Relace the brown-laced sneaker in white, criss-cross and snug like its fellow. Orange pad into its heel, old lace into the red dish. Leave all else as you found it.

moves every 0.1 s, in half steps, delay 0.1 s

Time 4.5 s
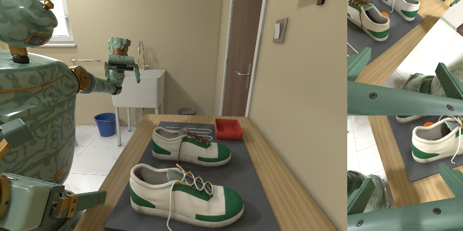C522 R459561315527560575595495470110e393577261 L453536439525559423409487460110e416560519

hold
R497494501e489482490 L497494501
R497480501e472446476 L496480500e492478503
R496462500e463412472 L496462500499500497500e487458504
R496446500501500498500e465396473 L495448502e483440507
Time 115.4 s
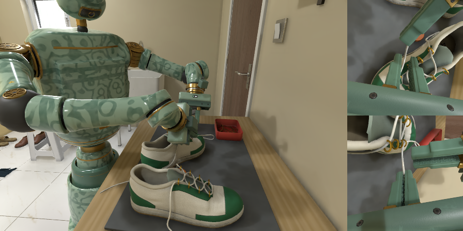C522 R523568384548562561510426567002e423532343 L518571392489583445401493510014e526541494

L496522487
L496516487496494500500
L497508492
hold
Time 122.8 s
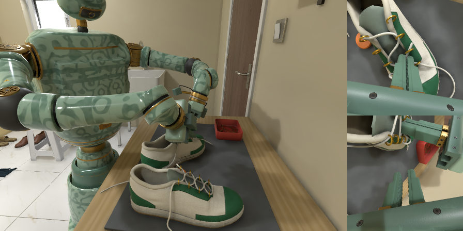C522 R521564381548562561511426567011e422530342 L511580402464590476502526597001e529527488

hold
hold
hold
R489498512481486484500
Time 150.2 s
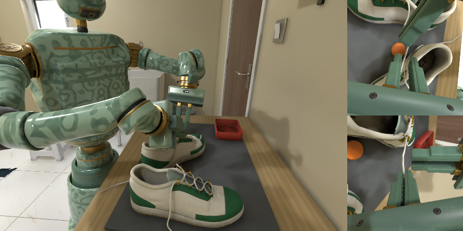C522 R512559369549556567502423564002e413540339 L508563377484587454402492519014e526531473

L497500501
L497506496495504502500
L496514491490506502500
L497518489491506500500
L496516491
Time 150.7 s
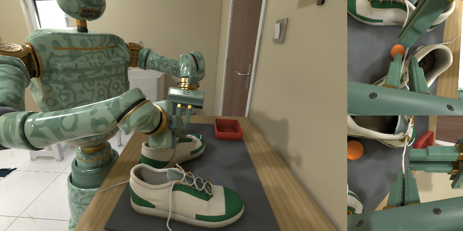C522 R512559369549556567502423564002e413540339 L507565376482585450403492522014e525534474

hold
L498502499
hold
L498498499500500500487
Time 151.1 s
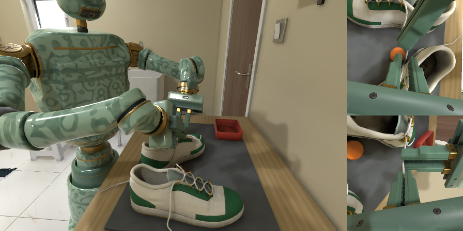C522 R512559369549556567502423564002e413540339 L507566375482584450403493523014e525535474

hold
L499500502
hold
hold
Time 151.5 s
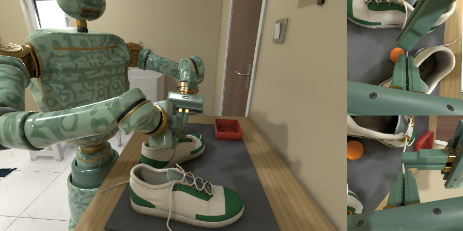C522 R512559369549556567502423564002e413540339 L507566375482584450403493523001e525535474

hold
R499498502500500500510
R499498502500500500508
hold
hold
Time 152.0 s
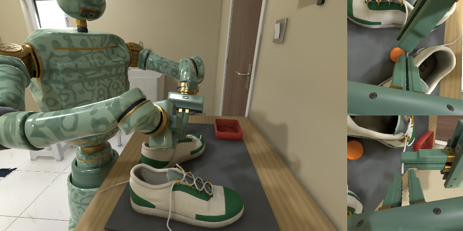C522 R512559369549556567502423563010e413540339 L507566375482584450403493523001e525535474

R497492492
R491482478
R490478475
hold
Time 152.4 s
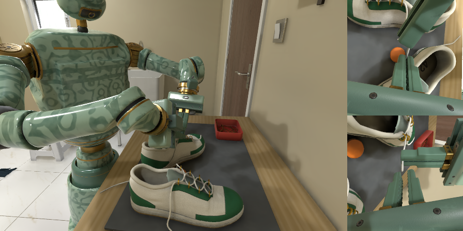C522 R511558367549556567502423564010e413539338 L507566375482584450403493523001e525535474

hold
R499500502
hold
hold
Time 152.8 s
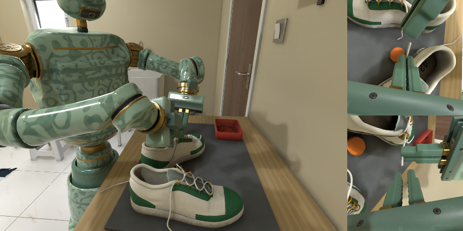C522 R511556366549556567502423564010e412538338 L507566375482584450403493523001e525535474

hold
hold
hold
L500492518510516489500
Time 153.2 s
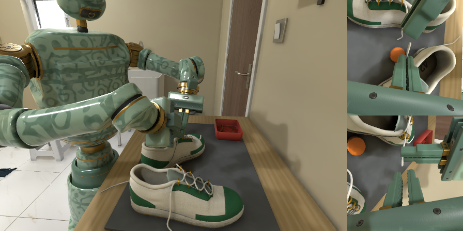C522 R511556366549556567502423563010e412538338 L507566375482584450403493523001e525535474

L502486535520530479500
L503482547525538473500
L502484548525540473500
L501482550525540473500
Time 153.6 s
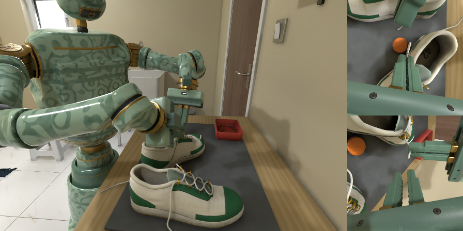C522 R511556366549556567502423563010e412538338 L508564382486593465410503542001e527524472

L501484550525540473500
L499494549525540473500
L499504546525540473500
L500516540525540473500
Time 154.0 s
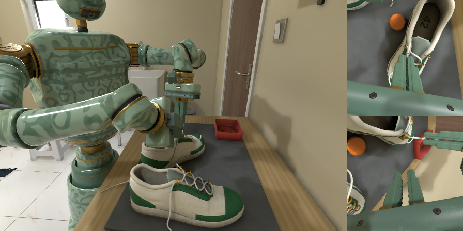C522 R511556366549556567502423563010e412538338 L508562391496598482424509565001e527515472

L500524536526538471500
L498528530525536473500
L498526526522534475500
L496526516516528481500
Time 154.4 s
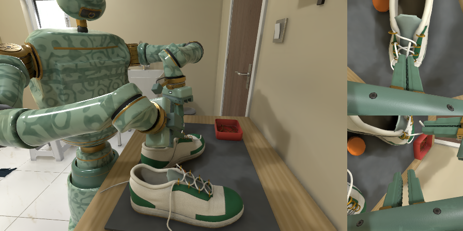C522 R511556366549556567502423563010e412538338 L508567399514599499447508584001e526508468

L496524507511516488500
L497514501505508494500
hold
hold
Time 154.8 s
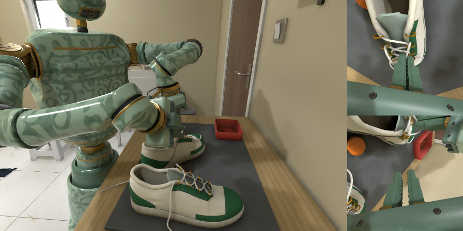C522 R511556366549556567502423563010e412538338 L508571401524597505461505592001e524506464

hold
hold
L495502497
L490504493
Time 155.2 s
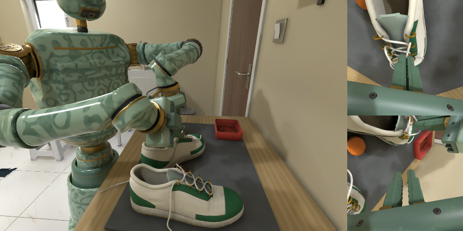C522 R511556366549556567502423563010e412538338 L508571400524597505461505592001e524506464

L487504491
L488504492500502500500
L491502491504520502500
R496500503496500498500 L495500488508538502500
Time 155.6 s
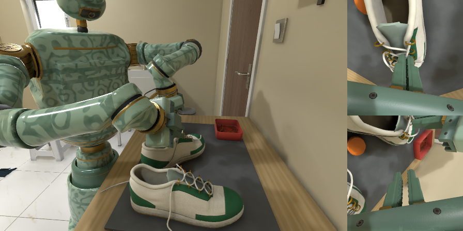C522 R511556366549556567502423563010e412538338 L506572399524597505462505592001e523507461

R484502510481492484500e477502488 L496500487511550501500
R469504520465482468500 L496500487508550502500
R462504526456478459500 L495502488503548511500
R463504528454476458500 L496504491498542521500e513522523
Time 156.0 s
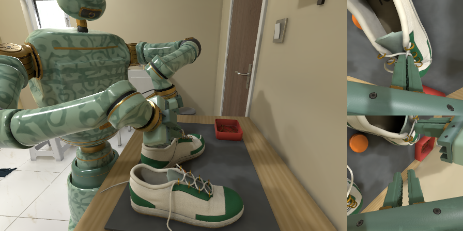C522 R507557368553559561486435575010e405540335 L505573396523597503495498600001e522505460

R466506527454476458500 L496506494492532534500
R466504527456476459500 L495506497486522540500
R464502526456478459500 L494506499482510545500
R466502527456478459500 L493506501482500547500
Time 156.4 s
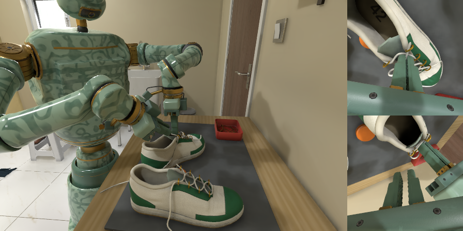C522 R500558373562560550458471586010e395546334 L504574394499600494516506598001e526513469

R472504528456476459500 L493504501483494550500
R478506529453476460500 L493504501485494546500
R483508529451476468500 L496502500490498529500
R486510531447476477500
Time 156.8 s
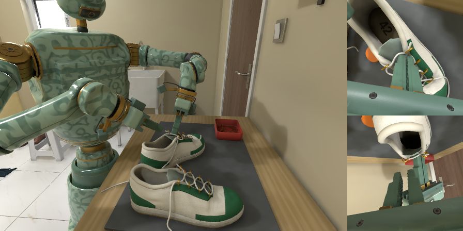C522 R494559379572556541443515581010e388551335 L502575394467593483508521597001e528523477

R492512534443478480500 L498498499499500502500
R498512535443478480500
R502512535443478480500
R502512535442476481500
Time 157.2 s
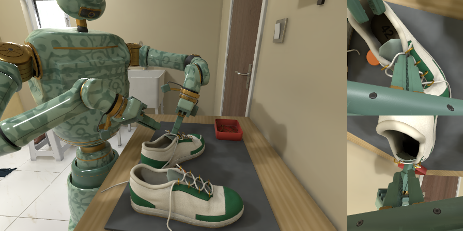C522 R493562386575559529437553556010e392552336 L502575394465592482508522597001e528523477

R502512535442478481500
R502510535443478480500
R504510536443478480500
R503510533447478481500
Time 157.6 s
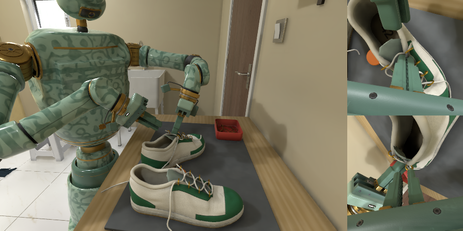C522 R493564393580557517440578518010e397555340 L502575394465592482508522597001e528523477

R502506521466486487500
hold
hold
hold
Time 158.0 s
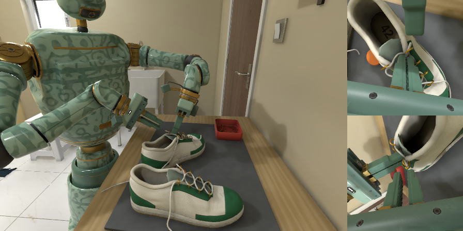C522 R494565397583554512446584496010e399556341 L502575394465592482508522597001e528523477

hold
R509510500513496500500
R516520499527494500500
R512516499523496498500
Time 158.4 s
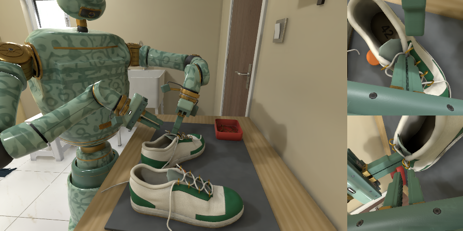C522 R495567397583553517446584501010e397556341 L502575394465592482508522597001e528523477

hold
hold
hold
hold
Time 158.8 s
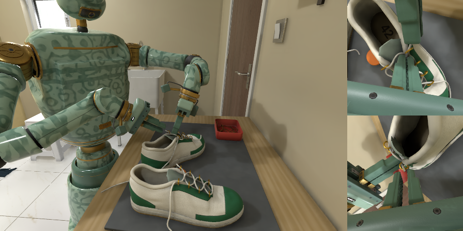C522 R496568397583551521446584506010e395557341 L502575394465592482508522597001e528523477

hold
R500498500
hold
hold
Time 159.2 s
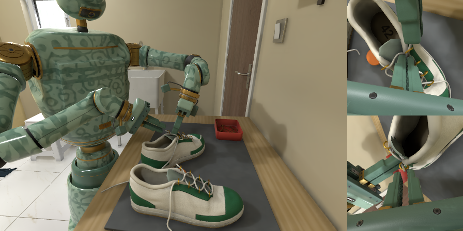C522 R496568397583551521446584506010e395557341 L502575394465592482508522597001e528523477

hold
hold
R504502502500498500500
R511504501503498499500
